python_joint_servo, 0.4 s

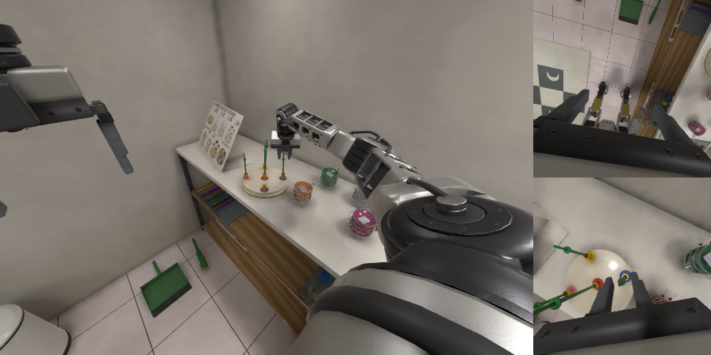R joints 63 62 -49 60 -124 81 42, 525 -591 146, 24 -29 -93, -76 -65 0, 30. L joints 125 9 -95 79 124 -97 71, 404 -14 373, 0 0 -100, 0 -100 0, 110. Torso joints 413. Base. Head -45 35. Camera 102 -62 504, 58 -58 -57, -71 -71 0
right.servo_j([1.096, 1.079, -0.863, 1.054, -2.162, 1.417, 0.736])
right.gripper.move(0.030)
left.servo_j([2.181, 0.159, -1.661, 1.386, 2.162, -1.691, 1.237])
left.gripper.move(0.110)
torso.move(0.413)
base.move(0.000, 0.000, 0.000)
head.move(-0.785, 0.609)

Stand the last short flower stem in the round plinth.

right.servo_j([1.154, 1.132, -0.844, 1.116, -2.152, 1.517, 0.744])
left.servo_j([2.182, 0.158, -1.661, 1.387, 2.163, -1.691, 1.238])
